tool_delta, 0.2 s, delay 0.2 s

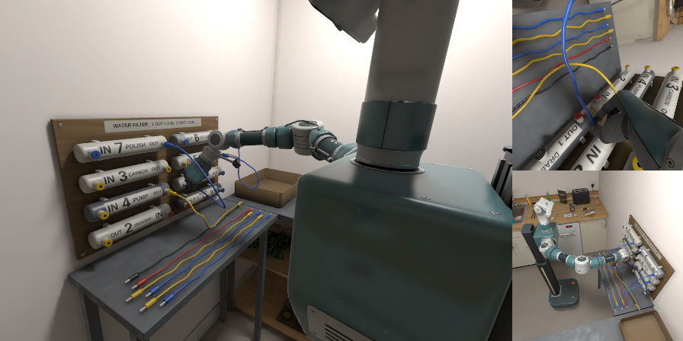R -231 321 874, -36 74 57, -44 40 -80, 0, tips 17 38 125, 17 53 126, 7 44 67, -10 42 58, -21 41 53. Base. Camera 505, 1 27 96, 100 -5 0

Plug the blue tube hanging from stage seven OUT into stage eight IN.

R508494473504501508513t498490499i498514499m500500507r500499506l500499506 B500500500
